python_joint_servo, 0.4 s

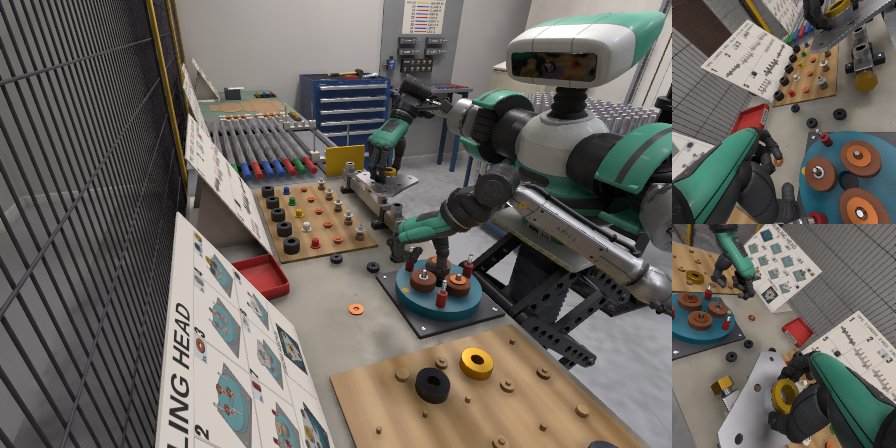R joints 112 78 -78 139 86 -73 38, 406 -167 155, 0 1 -100, 90 44 0, 39, tips 15 20 124, 23 73 125, 6 74 125, -10 43 55, -22 42 51. L joints 69 56 -47 119 78 -75 5, 487 128 91, 1 0 -100, -64 76 0, 21, tips 17 -22 106, 17 -72 108, 6 -44 75, -10 -40 66, -21 -39 60. Torso joints 191. Base. Camera 805 591 480, -29 -83 -48, -95 32 1
right.servo_j([1.950, 1.357, -1.363, 2.427, 1.506, -1.269, 0.671])
right.gripper.move(0.039)
right.move_thumb(0.015, 0.020, 0.124)
right.move_index(0.023, 0.073, 0.125)
right.move_middle(0.006, 0.074, 0.125)
right.move_ring(-0.010, 0.043, 0.055)
right.move_little(-0.022, 0.042, 0.051)
left.servo_j([1.205, 0.971, -0.813, 2.079, 1.362, -1.314, 0.085])
left.gripper.move(0.021)
left.move_thumb(0.017, -0.022, 0.106)
left.move_index(0.017, -0.072, 0.108)
left.move_middle(0.006, -0.044, 0.075)
left.move_ring(-0.010, -0.040, 0.066)
left.move_little(-0.021, -0.039, 0.060)
torso.move(0.191)
base.move(0.000, 0.000, 0.000)

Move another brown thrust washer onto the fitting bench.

right.servo_j([1.951, 1.355, -1.361, 2.426, 1.508, -1.272, 0.671])
right.gripper.move(0.024)
right.move_thumb(0.018, 0.054, 0.113)
right.move_index(0.022, 0.055, 0.120)
right.move_middle(0.005, 0.056, 0.119)
right.move_ring(-0.010, 0.044, 0.055)
left.servo_j([1.043, 1.231, -0.707, 2.327, 1.556, -1.203, -0.048])
left.move_thumb(0.017, -0.022, 0.107)
left.move_index(0.016, -0.072, 0.108)
